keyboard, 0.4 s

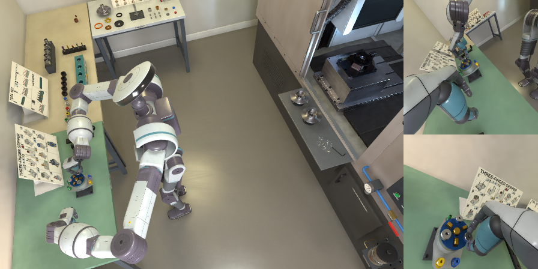R -865 1650 790, 0 100 -1, -100 1 7, 7, tips 16 38 153, 27 75 155, 9 55 87. L -780 1611 467, 0 100 -1, 34 0 -94, 19, tips 22 -31 153, 23 -85 155, 9 -55 93. Base. Camera 1805, -4 84 53, 100 5 0

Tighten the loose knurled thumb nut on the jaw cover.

R> z8 thumb -2 -14 2 index -2 13 3
